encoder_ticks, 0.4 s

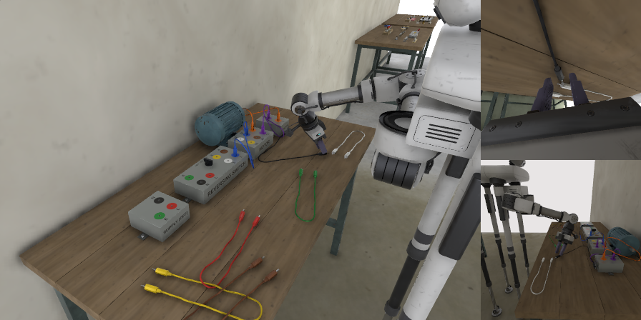R joints 92 104 -104 110 -95 98 -28, 525 -373 34, -35 -35 -87, 70 -71 0, 30. Torso joints 592. Base. Camera 232 741 646, 44 -73 -52, -86 -52 0
3095,3236,863,3304,965,3165,1727,30,592,0,0,2048

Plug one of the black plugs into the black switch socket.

3096,3222,843,3305,946,3150,1737,21,592,0,0,2048
